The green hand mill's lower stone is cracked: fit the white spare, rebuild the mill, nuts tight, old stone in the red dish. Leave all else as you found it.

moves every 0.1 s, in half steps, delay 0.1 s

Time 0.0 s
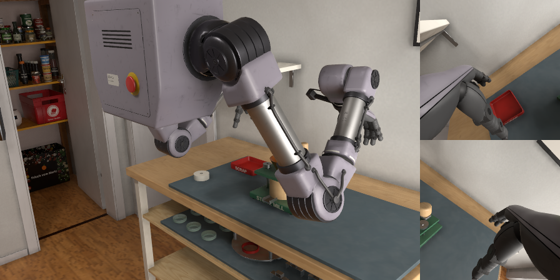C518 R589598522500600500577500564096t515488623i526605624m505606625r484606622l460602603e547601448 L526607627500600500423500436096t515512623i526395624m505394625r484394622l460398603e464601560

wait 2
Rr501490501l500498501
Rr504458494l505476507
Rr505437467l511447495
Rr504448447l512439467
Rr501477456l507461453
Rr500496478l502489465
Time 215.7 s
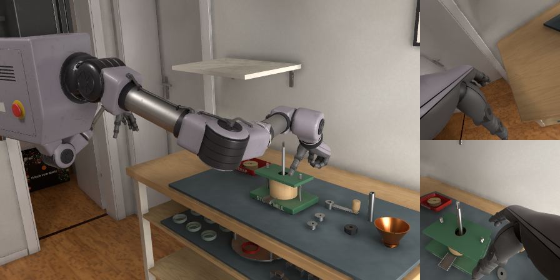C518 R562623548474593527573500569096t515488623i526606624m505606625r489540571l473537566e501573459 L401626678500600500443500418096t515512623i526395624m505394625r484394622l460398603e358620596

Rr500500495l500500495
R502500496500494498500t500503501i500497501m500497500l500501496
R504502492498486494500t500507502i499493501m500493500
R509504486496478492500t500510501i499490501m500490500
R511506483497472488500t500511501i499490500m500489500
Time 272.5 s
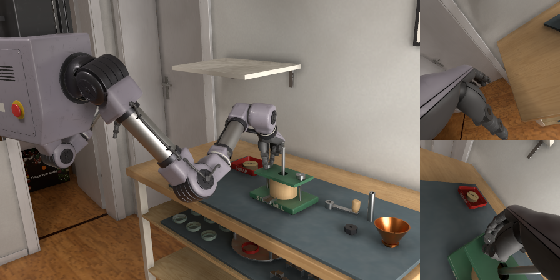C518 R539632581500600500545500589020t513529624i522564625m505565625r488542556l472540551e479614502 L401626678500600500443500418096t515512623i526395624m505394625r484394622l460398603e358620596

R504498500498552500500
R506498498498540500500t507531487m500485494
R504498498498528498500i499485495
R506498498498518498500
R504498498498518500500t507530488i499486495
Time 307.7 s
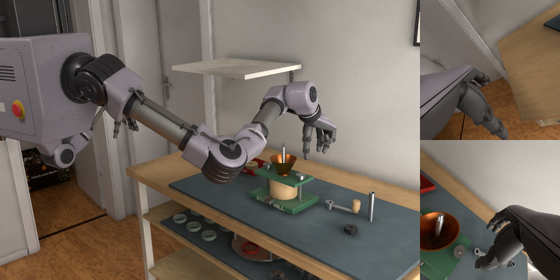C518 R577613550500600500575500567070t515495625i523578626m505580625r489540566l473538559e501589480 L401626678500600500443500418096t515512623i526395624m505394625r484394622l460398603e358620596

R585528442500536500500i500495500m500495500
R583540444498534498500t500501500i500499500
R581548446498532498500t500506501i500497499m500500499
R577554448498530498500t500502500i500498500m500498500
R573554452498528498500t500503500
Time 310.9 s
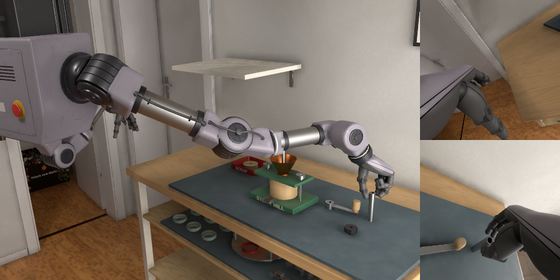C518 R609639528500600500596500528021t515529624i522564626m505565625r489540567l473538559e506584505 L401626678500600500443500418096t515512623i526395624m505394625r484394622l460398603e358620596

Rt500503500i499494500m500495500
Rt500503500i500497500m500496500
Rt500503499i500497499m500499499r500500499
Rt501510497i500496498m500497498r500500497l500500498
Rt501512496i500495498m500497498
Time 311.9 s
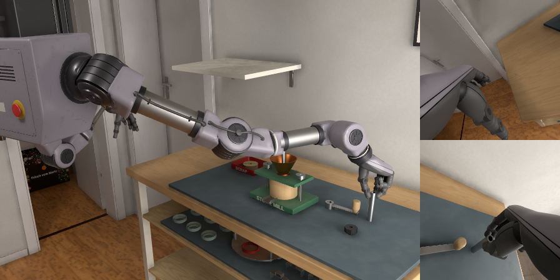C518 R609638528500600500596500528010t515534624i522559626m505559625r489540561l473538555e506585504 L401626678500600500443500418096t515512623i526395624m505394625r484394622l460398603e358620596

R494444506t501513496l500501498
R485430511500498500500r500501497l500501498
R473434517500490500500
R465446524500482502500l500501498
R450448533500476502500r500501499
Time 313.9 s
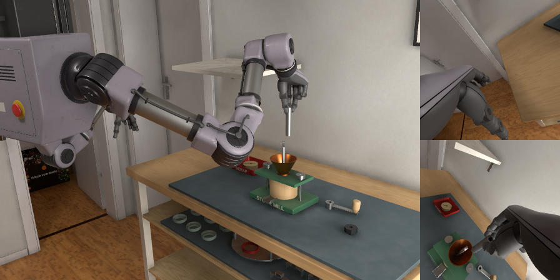C518 R552581566500600500550500586010t515534624i522559626m505559625r488542556l472540551e506585493 L401626677500600500443500418096t515512623i526395624m505394625r484394622l460398603e358620596

R487524509500498500500
R496520504
R502510500500500500500
R502506500
hold
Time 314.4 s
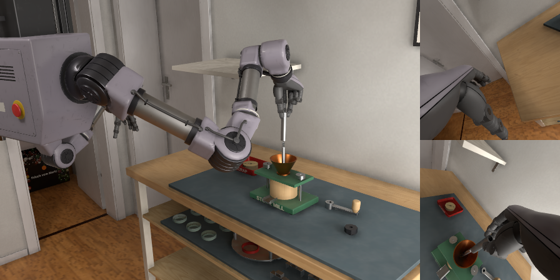C518 R551586567500600500550500587010t515534624i522559626m505559625r488542556l472540551e504588492 L401626678500600500443500418096t515512623i526395624m505394625r484394622l460398603e358620596

hold
hold
hold
hold
R498500498506502496500
R496502496510502495500
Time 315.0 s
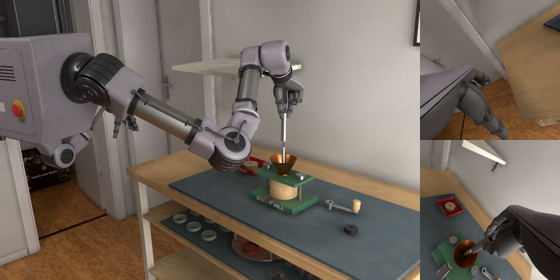C518 R551586567500600500550500587010t515534624i522559626m505559625r488542556l472540551e504587490 L401626678500600500443500418096t515512623i526395624m505394625r484394622l460398603e358620596

R494506496
R498508500504500498500
R500508502
R500510500
R500510498t502512496i499492497r500501499l500501499
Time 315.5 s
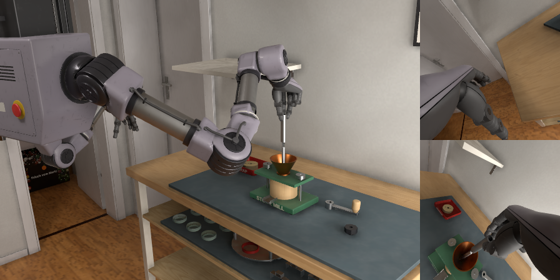C518 R550588567503600505551494586010t515534624i522559626m505559625r488542556l472540551e504586484 L401626678500600500443500418096t515512623i526395624m505394625r484394622l460398603e358620596

R500510500
R500510500
R500512500
R500512500
R500510500
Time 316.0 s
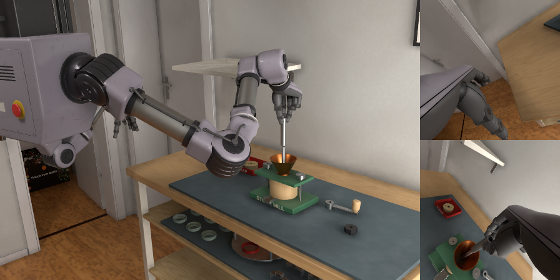C518 R550591567503600505551494586010t515534624i522559625m505559625r488543555l472540550e503587483 L401626678500600500443500418096t515512623i526395624m505394625r484394622l460398603e358620596

R500510500
R500510500
R500510500
R500508500
R500506500
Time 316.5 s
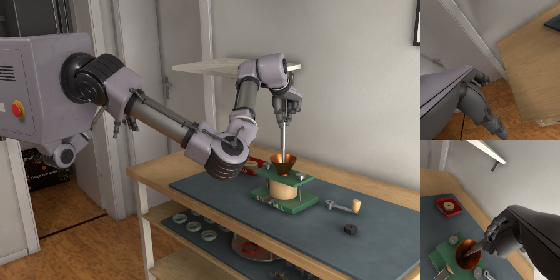C518 R550593567503600505551494586010t515534624i522559625m505559625r488543555l472540550e502588482 L401626678500600500443500418096t515512623i526395624m505394625r484394622l460398603e358620596

hold
hold
hold
R502504500
R502516500
R500536500
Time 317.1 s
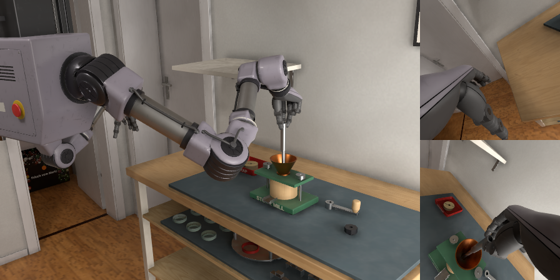C518 R550595567503600505551494586010t515534624i522559625m505559625r488543555l472540550e502589482 L401626678500600500443500418096t515512623i526395624m505394625r484394622l460398603e358620596

R498558500
R498572500
R500578500
R500574500
R500556500
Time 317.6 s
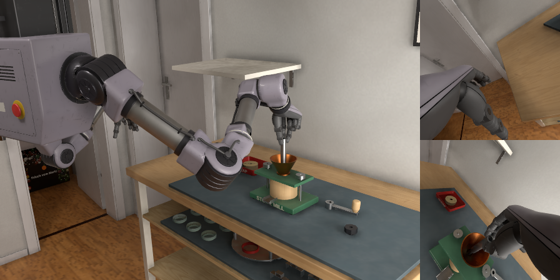C518 R550611567503600505551494586010t515534624i522559625m505559625r488543555l472540550e495597480 L401626678500600500443500418096t515512623i526395624m505394625r484394622l460398603e358620596

R500536500
R502522500
R500512500
R500506500
hold
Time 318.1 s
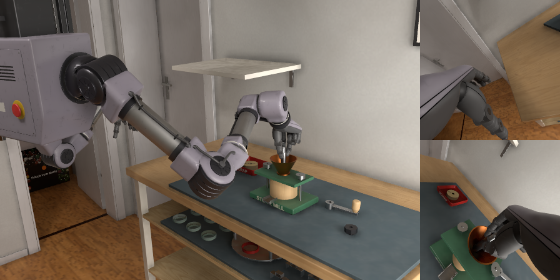C518 R550619567503600505551494586010t515534624i522559625m505559625r488543555l472540550e493599480 L401626678500600500443500418096t515512623i526395624m505394625r484394622l460398603e358620596

hold
Rt501510497i500495498m500496498
Rt500503499i500498499m500499499
R500498500t500499500i500501500m500501500
hold
Rt500499500i500501500m500501500
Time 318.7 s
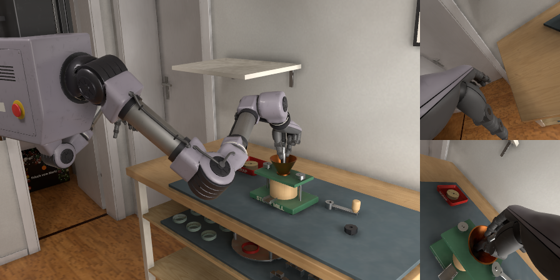C518 R550619567503600505551494586012t515533624i522560625m505560625r488543555l472540550e493599480 L401626678500600500443500418096t515512623i526395624m505394625r484394622l460398603e358620596

Ri500501500m500501500
Rt500497500i500503500m500503500
R500496500t500493500i501507500m500507500r500499503l500499502
R500486500t500490500i501510500m500510500r500497506l501498505
R502472498r500498507l501498506
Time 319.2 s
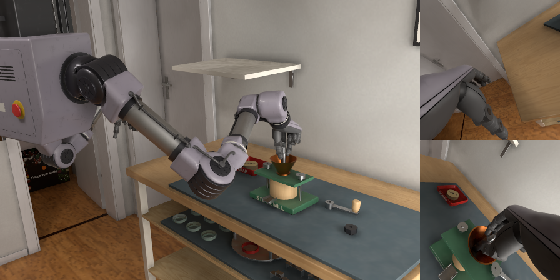C518 R550618567503600505551494586023t515528624i522566625m505566625r488542557l472540551e493599480 L401626678500600500443500418096t515512623i526395624m505394625r484394622l460398603e358620596

R508454496r500498506l501498506
R516446493i500502500r500500505l500499504
R537474482498504502500r500500503
R556514471496508502500r500500502l500500501
R570546462496508502500l500500501
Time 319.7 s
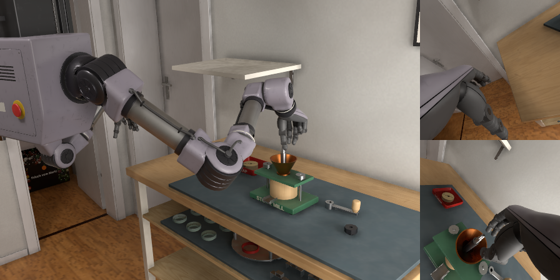C518 R556610564502600504552495585035t515522624i523572626m505572625r489540565l473537559e498593479 L401626678500600500443500418096t515512623i526395624m505394625r484394622l460398603e358620596

R576560458498508502500
R580564456498510502500
R582566456496510500500
R582568458496510500500
R580570458498510500500
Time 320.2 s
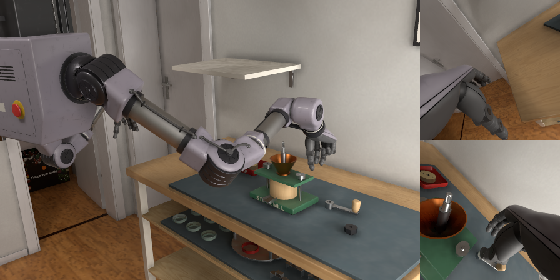C518 R578627552500600501559499580036t515522624i523572626m505572625r489540566l473537559e500593485 L401626678500600500443500418096t515512623i526395624m505394625r484394622l460398603e358620596

R572572462498510500500
R564578465496508500500
R539576480
R516568493498502498500
R502550498
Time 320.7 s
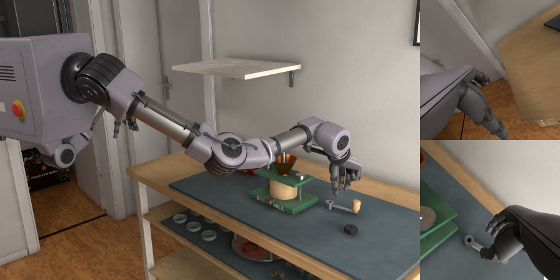C518 R591645546499600500564501577036t515522624i523572626m505572625r489540566l473537559e501593498 L401626678500600500443500418096t515512623i526395624m505394625r484394622l460398603e358620596

R500530500
R502514500
hold
R500502500
hold
hold
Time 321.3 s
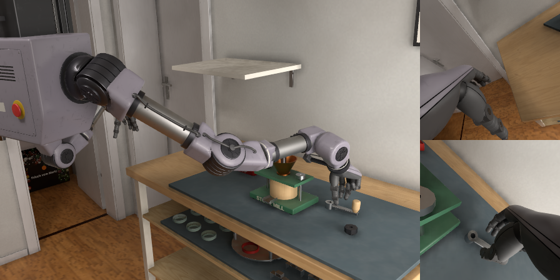C518 R591650545500600500564500577036t515522624i523572626m505572625r489540566l473537559e501593499 L401626678500600500443500418096t515512623i526395624m505394625r484394622l460398603e358620596

hold
R500510500500498500500
R500522500500496500500
R500530502500494500500
R500528502500494500500
R500522500
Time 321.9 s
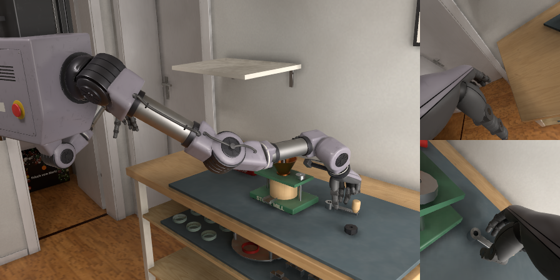C518 R591655546500600500561500579036t515522624i523572626m505572625r489540566l473537559e501592503 L401626678500600500443500418096t515512623i526395624m505394625r484394622l460398603e358620596

R500514498500498500500
R500508500
R500506500
hold
hold
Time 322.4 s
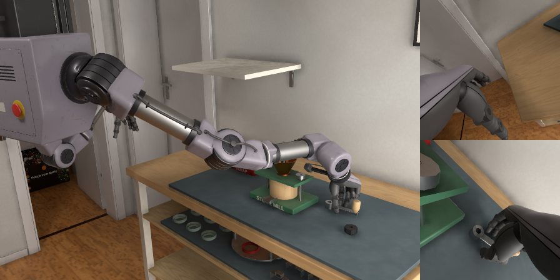C518 R591657546500600500560500580035t515522624i523571625m505572625r489540566l473537559e502592505 L401626678500600500443500418096t515512623i526395624m505394625r484394622l460398603e358620596

hold
Rt500503500i500497500m500497500
Rt500506500i499494500m500494500
Rt500509500i499490500m500491500
Rt500511500i499488500m500489500
Rt500509500i499494500m500496500
Rt500499500i499494499m500496500
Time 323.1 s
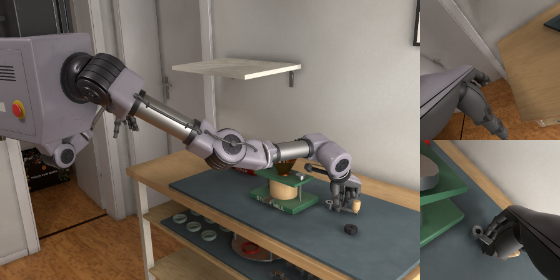C518 R591657546500600500560500580014t515532624i522562626m505561625r489540566l473537559e502592505 L401626678500600500443500418096t515512623i526395624m505394625r484394622l460398603e358620596

Rt500501499m500498499
Rt501509497i499493498m500494498r500500498l500500498
Rt502519494i499491497m500492496r500500497
Rt502520493i499490496m500492496l500500497
Rt502519493i499489496m500491496r500500497
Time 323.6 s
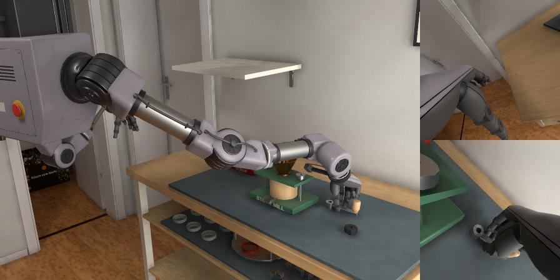C518 R591657546500600500560500580011t515534624i522560625m505559624r489540563l473537557e502592505 L401626678500600500443500418096t515512623i526395624m505394625r484394622l460398603e358620596

R498504500r500500497l500500498
R498496500l500500498
R498482500r500500497l500500498
R498454502
R496422504m500490496r500501497l500501498
R486402507498500498500
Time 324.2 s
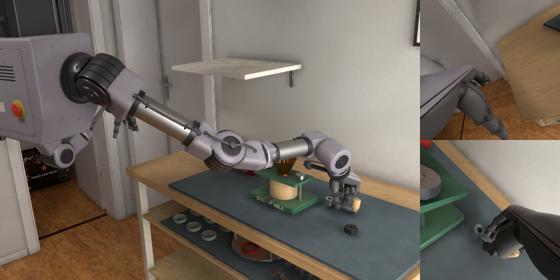C518 R591653546500600500560501580011t515534624i522560625m505560625r489540559l473537554e501592502 L401626678500600500443500418096t515512623i526395624m505394625r484394622l460398603e358620596

R467400514498504498500
R453400522496508496500r500501499l500501498
R447404525496508496500
R447404525496508496500
R447404525496508498500r500501499l500501499
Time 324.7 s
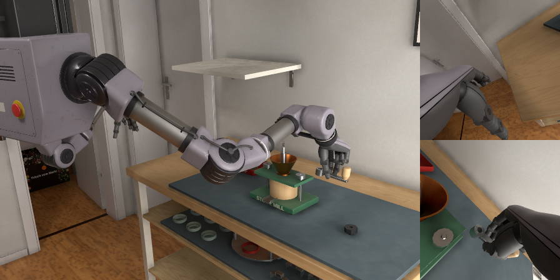C518 R580625551504600497564500577011t515534624i522560625m505559625r488542557l472539551e500593485 L401626678500600500443500418096t515512623i526395624m505394625r484394622l460398603e358620596

R444408527496508498500
R438412531496508496500
R430422534494510494500
R428436534494510494500
R436462531494508496500
